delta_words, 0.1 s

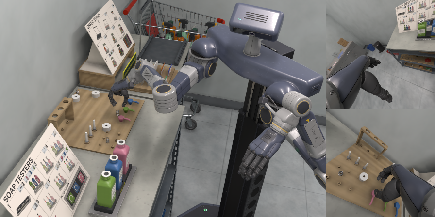R -137 1142 1660, 0 100 0, -97 0 25, 29, tips 15 25 124, 24 68 126, 6 69 125, -10 40 66, -22 39 60. L 352 905 1008, 0 100 0, 80 0 60, 96, tips 15 12 123, 21 -106 124, 4 -106 125, -13 -107 122, -28 -104 102. Base. Camera 1286, 4 57 82, 100 -6 0

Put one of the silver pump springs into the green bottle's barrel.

R left 6 down 24 away 51 cw 8 open 1t500500500i500500500m500500500r500500500l500500500 L right 0 tipaway 0 B500500500
